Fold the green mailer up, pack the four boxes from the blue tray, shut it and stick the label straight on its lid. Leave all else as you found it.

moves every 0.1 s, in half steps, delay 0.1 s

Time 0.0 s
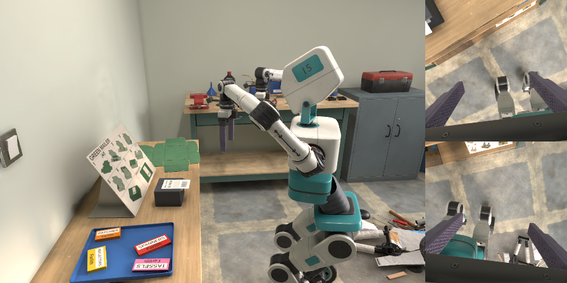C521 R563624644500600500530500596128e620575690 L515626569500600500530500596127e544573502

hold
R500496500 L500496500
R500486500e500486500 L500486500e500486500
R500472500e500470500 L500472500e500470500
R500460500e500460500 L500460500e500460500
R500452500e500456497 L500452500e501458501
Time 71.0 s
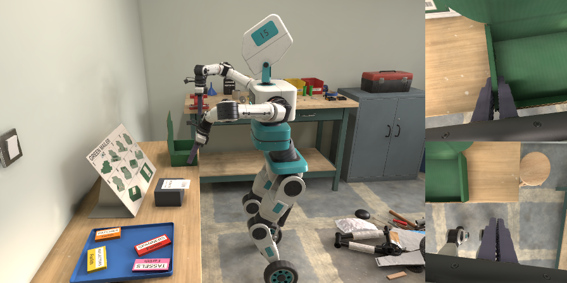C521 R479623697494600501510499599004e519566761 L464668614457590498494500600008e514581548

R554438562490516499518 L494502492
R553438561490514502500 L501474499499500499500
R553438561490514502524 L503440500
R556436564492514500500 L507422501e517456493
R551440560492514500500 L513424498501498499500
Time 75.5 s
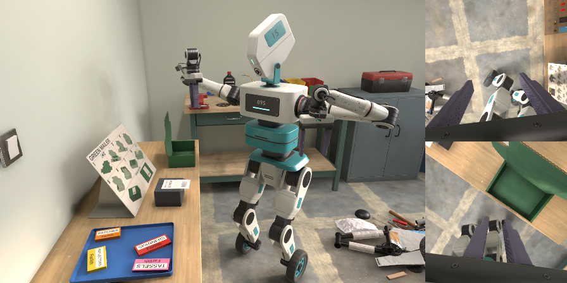C521 R475598631502599485450513585028e461570704 L608630546499600500400499491090e679590549

B502500573
B502500568
B502500563
B502500558
L500500500 B502500552
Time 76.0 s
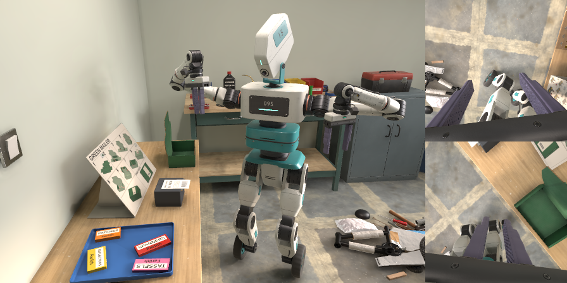C521 R483598602506599487429513569028e450570668 L635630555499600500407499464090e702590577

B501500546
L499500499 B501500540
B501500533
B501500525
R499500501 B500501517
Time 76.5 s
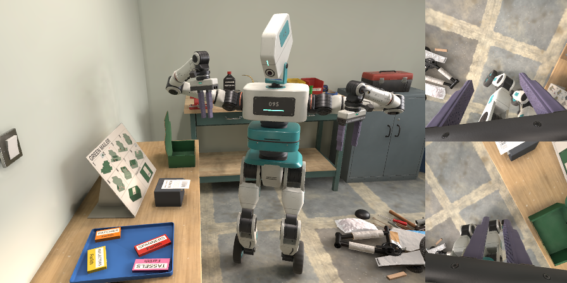C521 R493598585508599488418513556028e449570645 L649630564499600500414499449090e712590597

L499500499 B500500509
B502500501
B509500495
B520500489
B532499483
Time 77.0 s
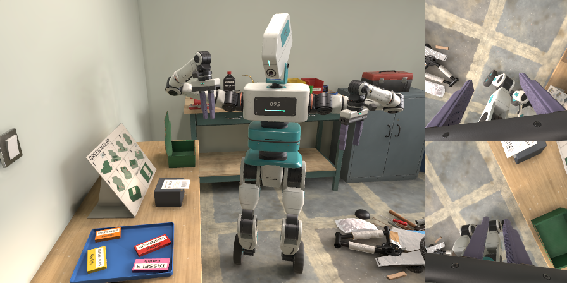C521 R494598582508599487417514554028e449570640 L651630564499600500415499447090e713589598

B542499477
R496502499 B550499473
L499500499 B556499469
B561498467
B564498465
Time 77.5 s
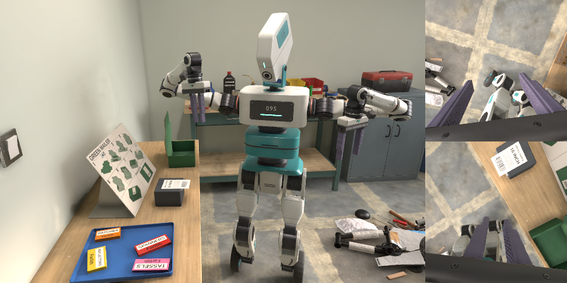C521 R482598567507599487422514561028e442570629 L637630535499600500411499455090e702589564

B565498464
B564498464
B561498466
B556498469
B550498473
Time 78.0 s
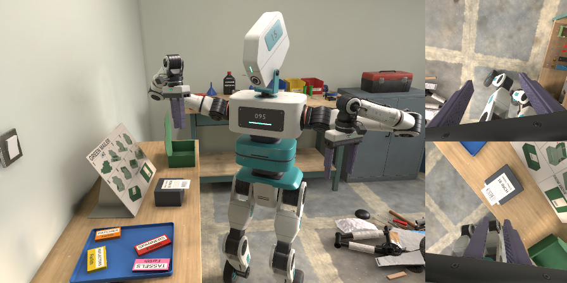C521 R462598547505599486431514571028e431570615 L611630495500600501406500467090e679589515

B541499478
B531500483
R504498501 L503500503 B521500488
B510500494
B502500496
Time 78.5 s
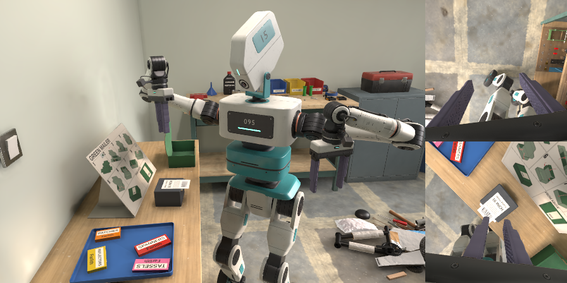C521 R449598537504599486437514576028e423570607 L594631473500600501403500475090e663589487

B499500493
B500500486
B500500479
R497502500 B500500472
B500500466
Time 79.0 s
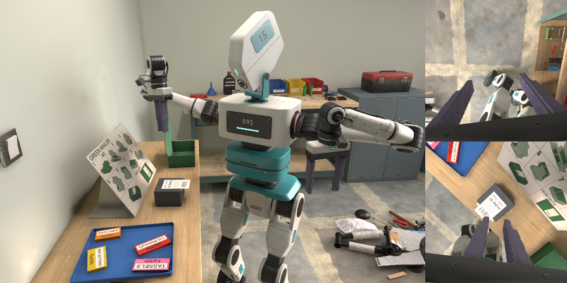C521 R447598541503599486440514579028e425570612 L589631471500600500402500479090e659589483

B501500460
L499500499 B501500454
B500500448
L499500501 B499500443
R500498503 B500500438
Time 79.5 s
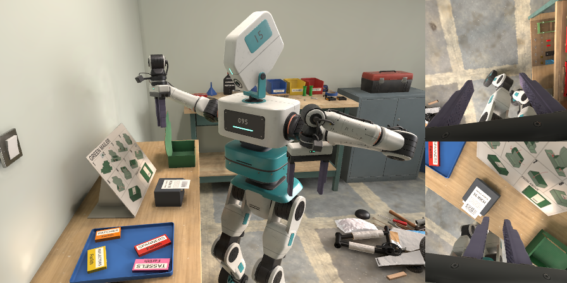C521 R443598559501599485453514587028e433570632 L572631467500600501400500495090e643589467

B500500434
L499500499 B500500430
B499500427
B499500424
B500500421
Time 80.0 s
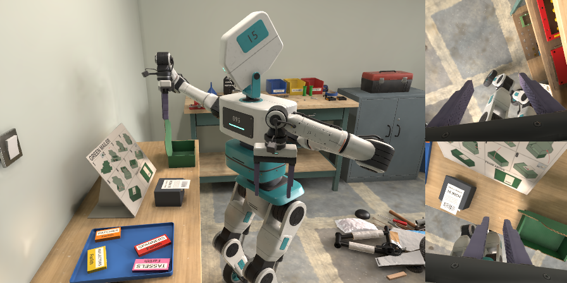C521 R444598588497599485477514596028e452570662 L544631466500600501402500521090e613589447

B500500419
B500500418
B500500417
B500500416
B499500417
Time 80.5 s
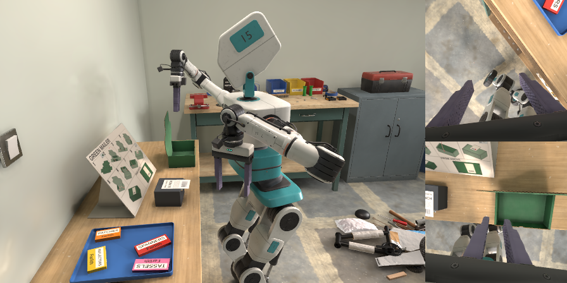C521 R454598621493599487508514599028e484570689 L512631474500600501413500550090e571589436

B499500418
R501500501 B500500419
B500500421
B500500424
B499500427
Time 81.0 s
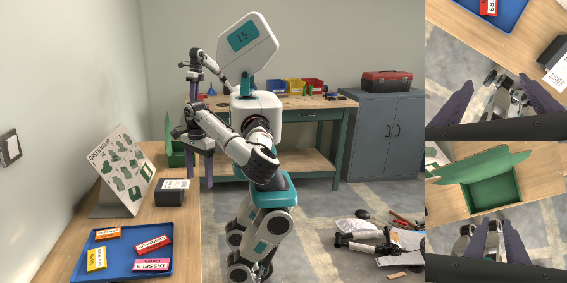C521 R474598650489599490538514591028e524570705 L483631492500600501433500574090e528589437

B499500430
B500500434
R499500499 B500500438
B500500443
B500500448
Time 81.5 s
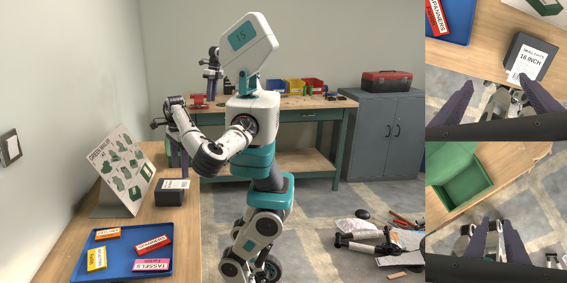C521 R497598669487599493561514578028e560570709 L465631514501600500455500589090e493589449

B500500454
B500500460
L501500499 B500500467
B500500473
R499500499 B499500479
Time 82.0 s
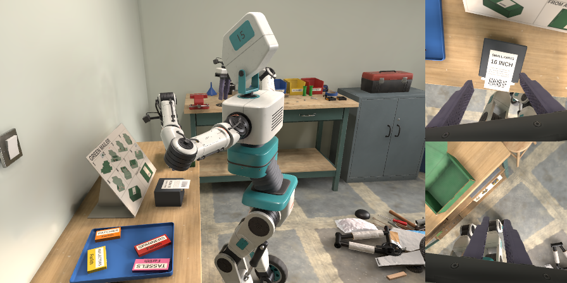C521 R514598677486599495573514567028e582570706 L456630529500600500470500595090e473589461

B499500485
R499500499 B500500492
hold
L499500499
hold
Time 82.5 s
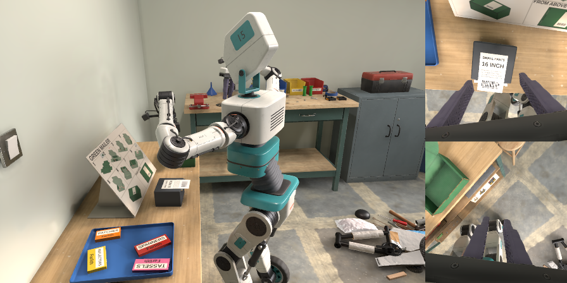C521 R519598679486599496576514563028e588570704 L454630534500600500475500597090e468589465

hold
hold
L499512456500504500500
L497522414500506500500
L496524405500506500500e581562457
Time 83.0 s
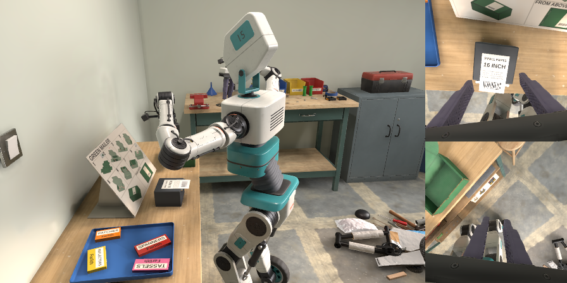C521 R518598679486599496576514563028e588570704 L454631530500600500476500597090e471592462

L496522415500506500500e582536466
L496522415497506500500e588518468
L496522405497506500500e595514472
L496524397499508501500e604500478
L496526397499508501500e601484483
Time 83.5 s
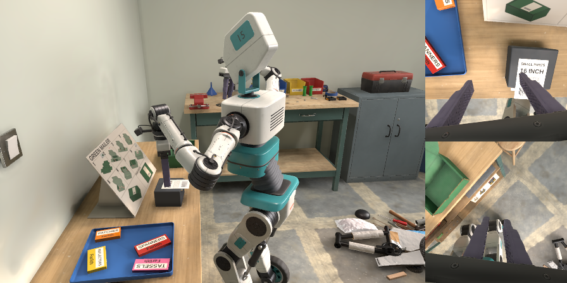C521 R518598679486599496576514563028e588570704 L453638505501600501482499598090e496603453

L496526397497506500497e593468489
L494526395497506500500e582454496
Re500498500 L494526395499508501492e569446501
L494524395497508503500e551452506
L493524397497508503487e536476505
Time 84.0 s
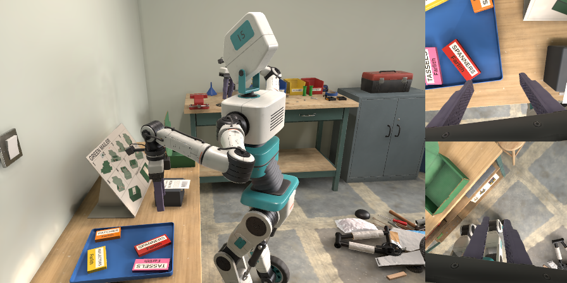C521 R519598679486599496576514563028e588570704 L452645477501600501489499599090e520594450

L493526397499508501500e521496503
L494526395499506501495e510504501
L494526395499506501500e503504500
L495528398497508500495e496504499
L493528400497508500500e486506498
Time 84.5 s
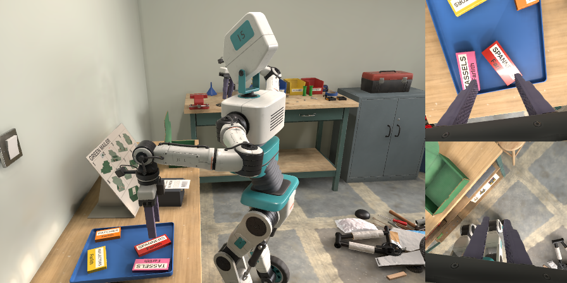C521 R519598679486599496576514563028e588570704 L450652448500600501496499600072e525591451

L494522417e486506498
L496512459499502501500
hold
L499500501
hold
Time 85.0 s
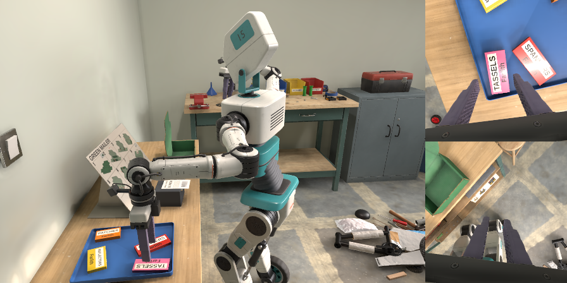C521 R519598679486599496576514563028e588570704 L449656432500600501500499600067e522593450

L499520501499500499496
L499558504
L497576506500502500500
L499566504
L500544503
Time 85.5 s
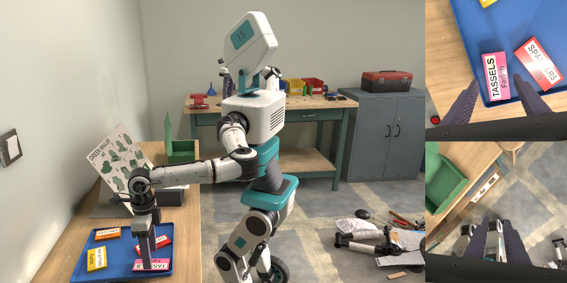C521 R518598679486599496576514563028e588570704 L449666433501600500500500600066e522595450

hold
L500520500503500500460
L501518501506500500460
L500518506506500500460
L501516499503500500477
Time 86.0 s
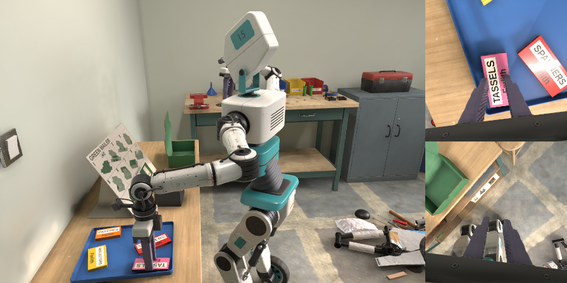C521 R519598679486599496576514563028e588570704 L449670433500600499501501600023e522595450

hold
hold
hold
hold
hold
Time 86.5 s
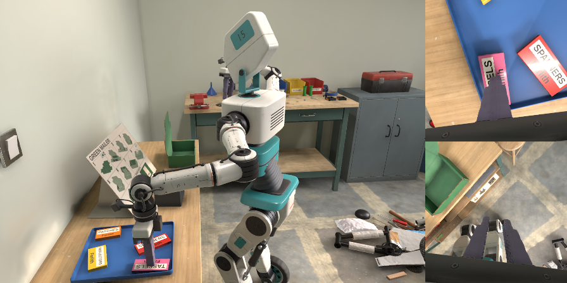C521 R519598679486599496576514563028e588570704 L449670433500600500501500600000e522595450

hold
L500514506
L499512513
L500510521
L501504517500498500534
L500488508
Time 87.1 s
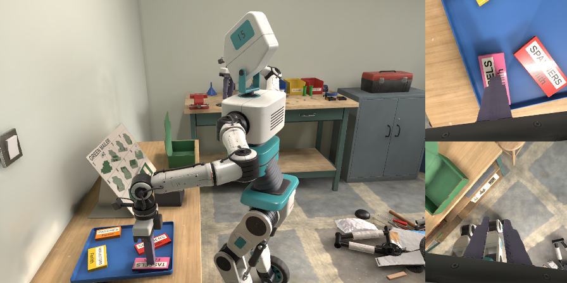C521 R519598679486599496576514563028e588570704 L449670435500600500501500600000e522595450

L500470500501500499540e503498500
L500456497500500500540e501496499
L500456497500500500540
L501474499500500500536
L500492500
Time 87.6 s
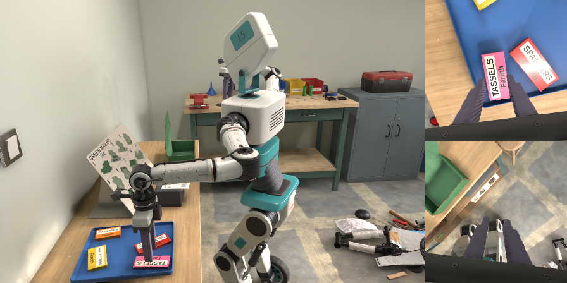C521 R519598679486599496576514563028e588570704 L449662436500600500500500600050e523594451

hold
hold
L500526500500500500495
L500552500
L500552500
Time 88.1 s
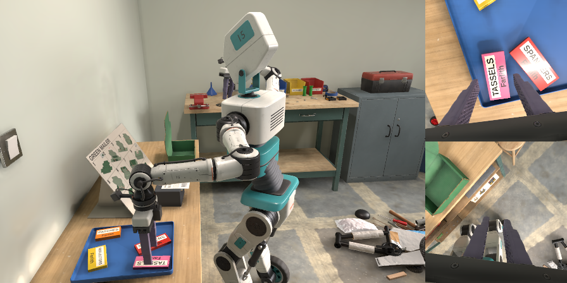C521 R519598679486599496576514563028e588570704 L449665436500600500500500600067e523594451

L499540499
L500522500500498500500
hold
hold
L500500500500500500460
L500500500500500500460
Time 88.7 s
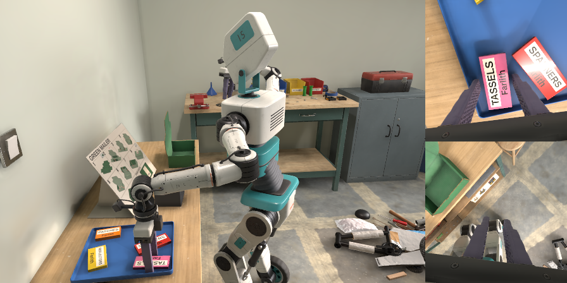C521 R519598679486599496576514563028e588570704 L449672436500600500500500600062e522596450

L500500500500500500460
hold
L500500500500500500460
L500500500500500500490
L500500500500500500490
L500500500500502500490
hold
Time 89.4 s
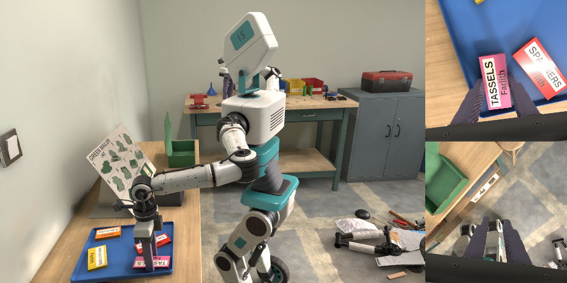C521 R519598679486599496576514563028e588570704 L449672436500600500499500600045e522596450

hold
hold
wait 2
L500454506e506494500
L499410516e507486498
L500400533500498500500
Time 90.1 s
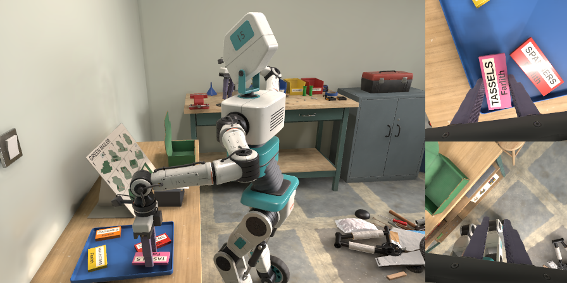C521 R518598678486599496576514563028e588570704 L449665437500600500500500600045e523595451

L500412554
L499442579
L500470599
L499486609e490500499
L499492609e480504498
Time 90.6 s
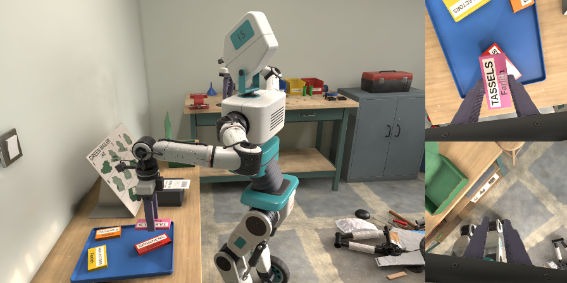C521 R519598679486599496576514563028e588570704 L449648456499600499499501600045e524591451

L499494612e470502497
L499492612e463502496
L499492612503498500500e455500497
L499494612e442500499
L499494612e428502502
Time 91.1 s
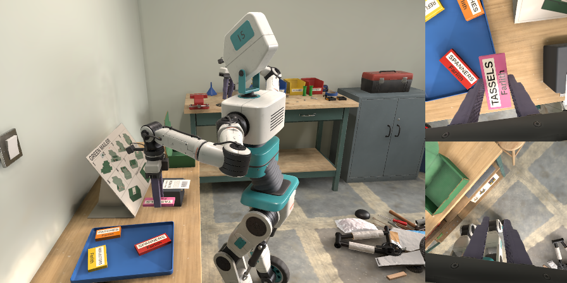C521 R519598679486599496576514563028e588570704 L449646486499600499498501600045e515591450

L499494609
L500494610
L502494609
L506496610
L509498610
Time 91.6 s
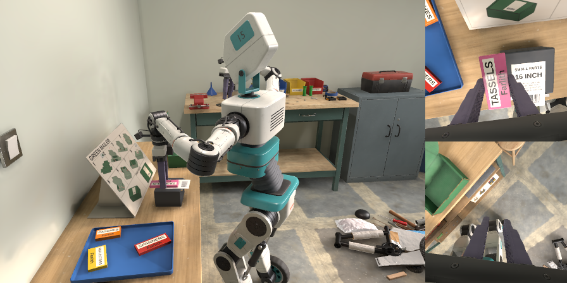C521 R519598679486599496576514563028e588570704 L449645516500600499498501600045e492591453

L511500610
L514500610
L518502608501498499500
Re500500500 L520504607e403506590
L523504606
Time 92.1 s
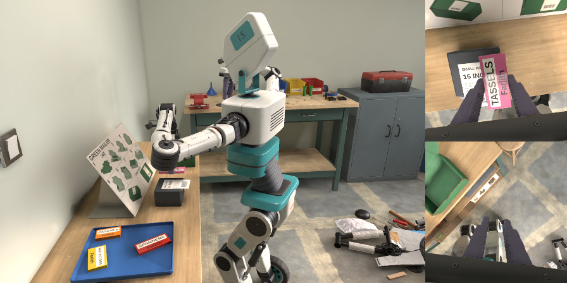C521 R518598679486599496576513563028e588570704 L454645546500600499498501600045e460595471

L523504606
L523506606
L523506606
L521504608
L518504608
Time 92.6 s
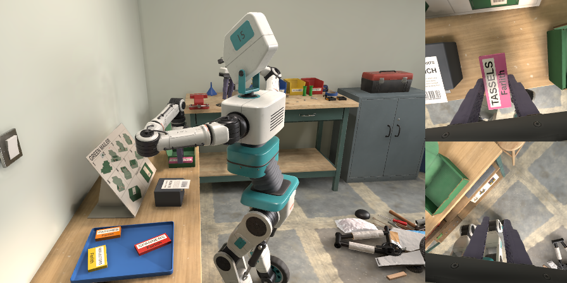C521 R518598679486599496576513563028e588570704 L460646575500600499498501600045e440596502

L510502609
Re500500500 L504502609503498500500e493478601
L496500609e501468595
L489500608e508476593
L477502606
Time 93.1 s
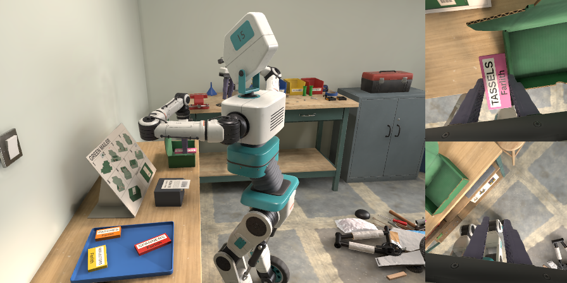C521 R519598679486599496576513563028e588570704 L462647605501600499497501600045e436592534

L467508602
L463530585
L467556564503500503500
L479584535
L491598510
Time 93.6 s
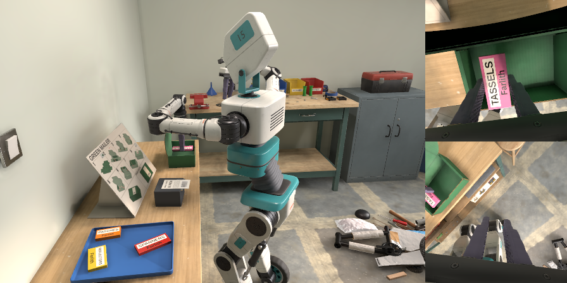C521 R519598679486599496576513563028e588570704 L455656628500600499496501600045e441594554

L496584499
L497558497e500522494
L499528499
hold
L499500499
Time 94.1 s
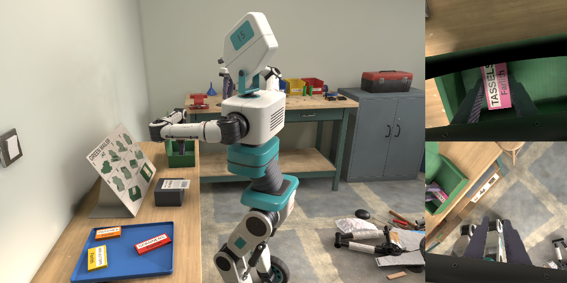C521 R519598679486599496576514563028e588570704 L455672628500600500497500600045e441603554

hold
L500500500
hold
L500500500500500500513
hold
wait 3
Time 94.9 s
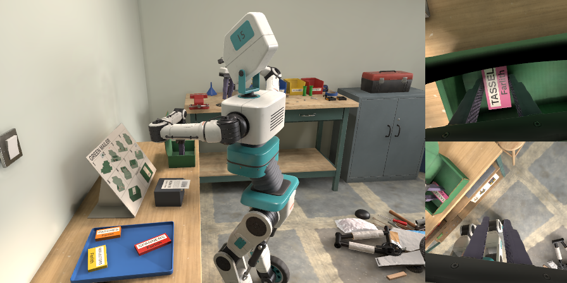C521 R519598679486599496576514563028e588570704 L454672628500600500497500600059e441603554

hold
L500474500
L500428500
L503400494
L510398482500498500500
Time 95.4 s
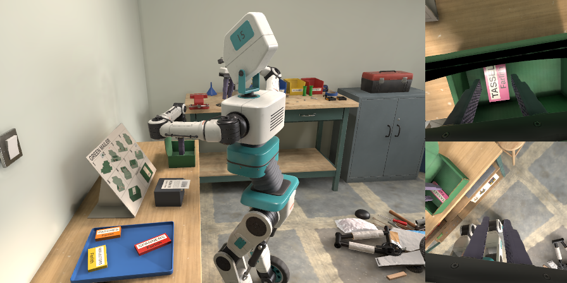C521 R518598679486599496576514563028e588570704 L454662628500600500496500600058e441599554

L520420456500496500500
L532454426499492499500e484476443
L533482403499490499500e482488419
L527494392499490499500
L517500389499492499500
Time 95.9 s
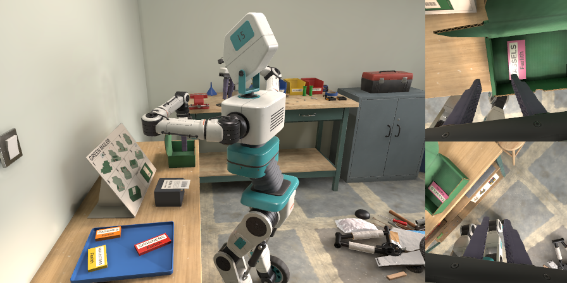C521 R519598679486599496576514563028e588570704 L461647610499600501490499600058e437591542

L510502388499492499500
L503500387497490497500
L493500389497490497500
L484498389497490497500
L480498388499490499500
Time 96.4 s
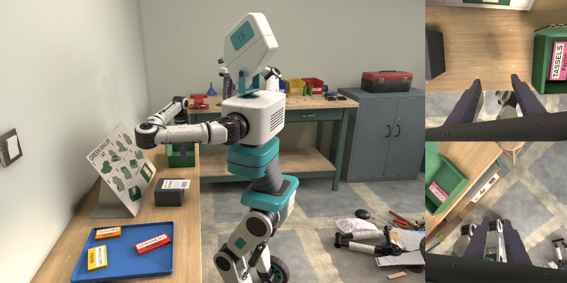C521 R518598679486599496576514563028e588570704 L461646580500600501482499598058e438592512

L479498389499490499500
L479496389497490500500
L477496391497490500500
L477498391499490499500
L477498391499492499500
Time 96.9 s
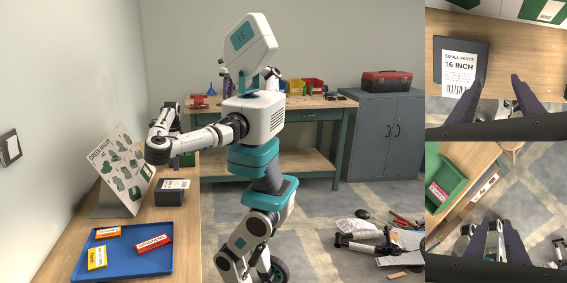C521 R519598679486599496576514563028e588570704 L455645550500600501472499596058e453593479

L479500389497492500500
L481502389497490500500
L486506390497490500500
L489510390497490500503e605498455
L489514390497490500500e600502466
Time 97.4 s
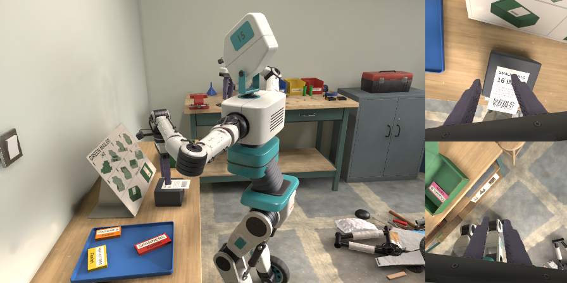C521 R519598679486599496576514563028e588570704 L449646520500600501464499593058e483593456

L491516390499490499504e594502477
L494518390499490499500e587502484
L496518391499490501500e577504492
L496518391499490501500
L496520391497490500503
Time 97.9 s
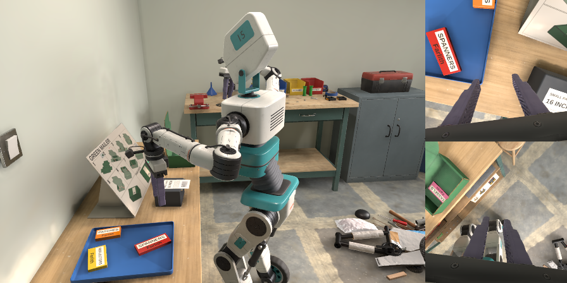C521 R519598679486599496576514563028e588570704 L447650490500600501456499590062e509593450

L496520391497492500500
L494520393499492501500e534506501
L496520391499490501500
L496514415497492500500
L498506460
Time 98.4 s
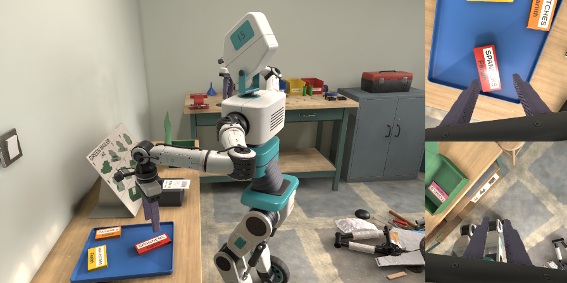C521 R519598679486599496576514563028e588570704 L446656460500600501448499585065e520594450

hold
L499500501
hold
L500522500
L499560499
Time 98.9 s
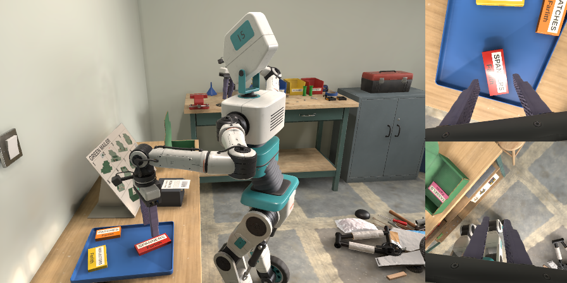C521 R519598679486599496576514563028e588570704 L446657457500600500448500585065e520593450

L499576499e499512499
Re497502500 L500566500e497514500
L500540500
L500516500
hold
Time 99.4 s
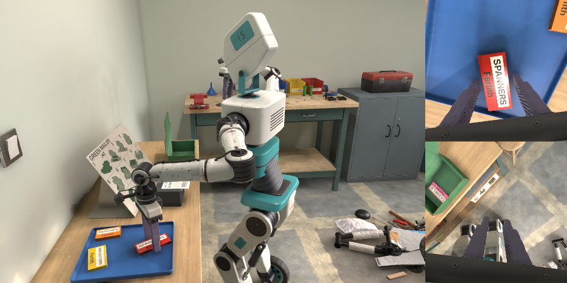C521 R518598679486599496576514563028e588570704 L446672457500600500448500585065e520595450

hold
L500498500500500500460
L500500500500500500460
L500500500500500500460
hold
L500500500500500500460
L500500500500500500490
